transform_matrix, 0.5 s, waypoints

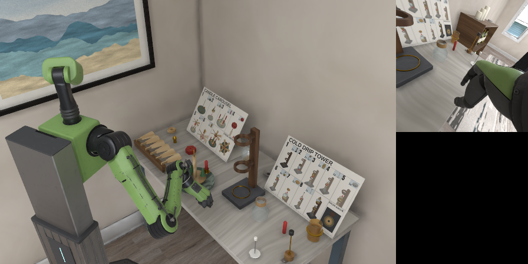R 320 -401 852, 21 -2 -98, -11 -99 0, 21, tips 15 21 124, 15 72 126, 6 43 74, -10 41 66. Base. Camera -737 -1016 2052, 71 43 -55, 49 -87 -4
matrix: 0.972 -0.112 0.208 0.320 -0.109 -0.994 -0.023 -0.401 0.209 -0.001 -0.978 0.852; gripper: 0.021; thumb: 0.015 0.021 0.124; index: 0.015 0.072 0.126; middle: 0.006 0.043 0.074; ring: -0.010 0.041 0.066
base: 0.000 0.000 0.000

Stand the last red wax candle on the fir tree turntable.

matrix: 0.972 -0.112 0.208 0.320 -0.110 -0.994 -0.022 -0.401 0.209 -0.001 -0.978 0.852; thumb: 0.014 0.021 0.124; ring: -0.010 0.041 0.065
base: 0.009 0.000 -0.078
